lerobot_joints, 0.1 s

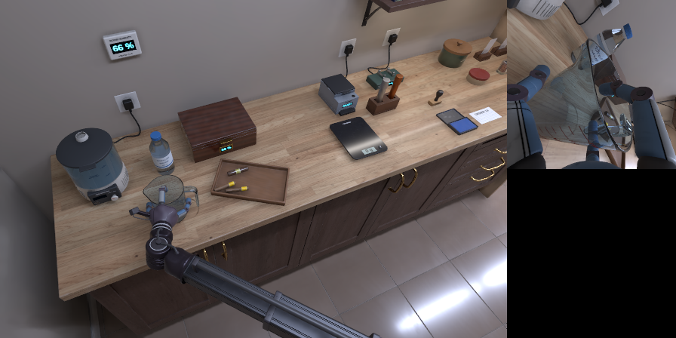R joints -40 214 214 -71 -58 140, 940 498 1017, 93 -26 -27, -11 -87 48, 98, tips 0 -74 146, 18 10 141, -64 41 145. Torso joints 603. Camera 260 486 1934, 57 -26 -78, -40 -92 1
{"j1.pos": -40.4, "j2.pos": 214.2, "j3.pos": 214.2, "j4.pos": -71.5, "j5.pos": -57.6, "j6.pos": 140.0, "grip.pos": 69, "thumb_x.pos": 0.0, "thumb_y.pos": -73.9, "thumb_z.pos": 145.6, "index_x.pos": 18.5, "index_y.pos": 10.5, "index_z.pos": 141.2, "middle_x.pos": -63.5, "middle_y.pos": 41.1, "middle_z.pos": 145.4, "t1.pos": 603.0}

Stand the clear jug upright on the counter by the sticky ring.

{"j1.pos": -40.4, "j2.pos": 214.1, "j3.pos": 214.1, "j4.pos": -71.5, "j5.pos": -57.6, "j6.pos": 140.0, "grip.pos": 87, "thumb_x.pos": 0.0, "thumb_y.pos": -80.9, "thumb_z.pos": 145.6, "index_x.pos": 43.5, "index_y.pos": 25.5, "index_z.pos": 146.2, "middle_x.pos": -71.5, "middle_y.pos": 42.1, "middle_z.pos": 146.4, "t1.pos": 603.0}
